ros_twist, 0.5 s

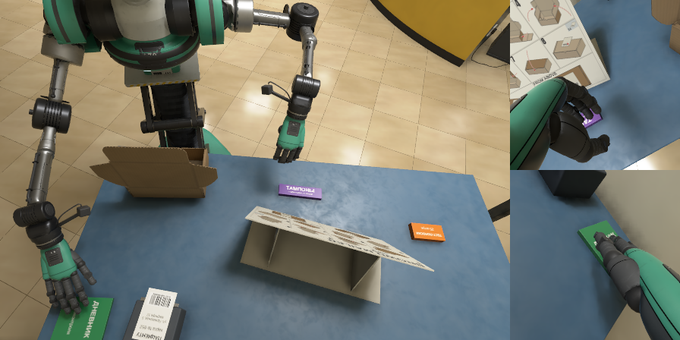R 715 -252 792, 6 2 -100, 97 22 7, 30, tips 56 104 75, 27 144 97, 4 153 102, -18 145 97, -40 123 85. L 467 365 926, -18 -10 -98, -94 31 14, 32, tips 15 -24 124, 21 -71 125, 4 -71 125, -13 -71 122, -28 -73 109. Base. Camera 949 172 1631, -51 13 -85, 18 98 4

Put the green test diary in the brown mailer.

right_twist: {linear: {x: 0.000, y: 0.005, z: -0.051}, angular: {x: 0.00, y: 0.00, z: 0.00}}
right_gripper: {position: 0.030}
right_thumb: {thumb_x: 0.000, thumb_y: 0.000, thumb_z: 0.000}
right_index: {index_x: 0.000, index_y: 0.000, index_z: 0.000}
right_middle: {middle_x: -0.002, middle_y: -0.002, middle_z: 0.000}
right_ring: {ring_x: 0.000, ring_y: 0.000, ring_z: 0.000}
right_little: {little_x: 0.000, little_y: 0.000, little_z: 0.000}
left_twist: {linear: {x: 0.000, y: 0.000, z: 0.000}, angular: {x: 0.00, y: 0.00, z: 0.00}}
left_gripper: {position: 0.032}
left_thumb: {thumb_x: 0.000, thumb_y: 0.000, thumb_z: 0.000}
left_index: {index_x: 0.000, index_y: 0.000, index_z: 0.000}
left_middle: {middle_x: 0.000, middle_y: 0.000, middle_z: 0.000}
left_ring: {ring_x: 0.000, ring_y: 0.000, ring_z: 0.000}
left_little: {little_x: 0.000, little_y: 0.000, little_z: 0.000}
cmd_vel: {linear: {x: 0.000, y: 0.000}, angular: {z: 0.000}}
